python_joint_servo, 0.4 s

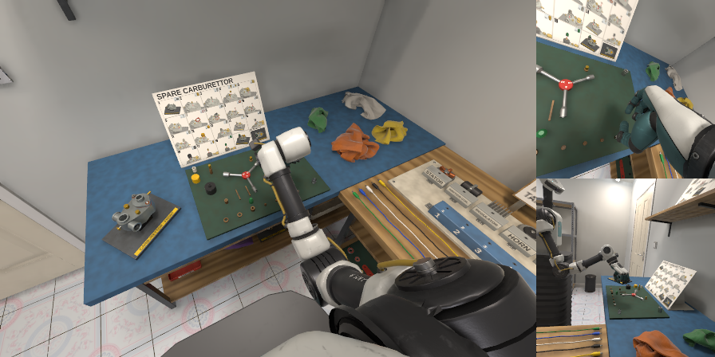R joints 20 7 101 -12 -88 28, 514 -321 135, 0 0 -100, 85 -53 0, 6, tips 17 32 107, 18 62 108, 7 43 74, -10 40 66, -21 39 59. Torso joints 395. Base. Head -26 49. Camera 68 -37 694, 58 -28 -76, -43 -90 0
arm.servo_j([0.346, 0.119, 1.768, -0.211, -1.542, 0.494])
arm.gripper.move(0.006)
arm.move_thumb(0.017, 0.032, 0.107)
arm.move_index(0.018, 0.062, 0.108)
arm.move_middle(0.007, 0.043, 0.074)
arm.move_ring(-0.010, 0.040, 0.066)
arm.move_little(-0.021, 0.039, 0.059)
torso.move(0.395)
base.move(0.000, 0.000, 0.000)
head.move(-0.448, 0.851)

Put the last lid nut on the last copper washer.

arm.servo_j([0.232, 0.445, 1.884, 0.407, -1.422, 0.132])
arm.move_thumb(0.017, 0.032, 0.106)
arm.move_middle(0.007, 0.044, 0.073)
head.move(-0.446, 0.851)
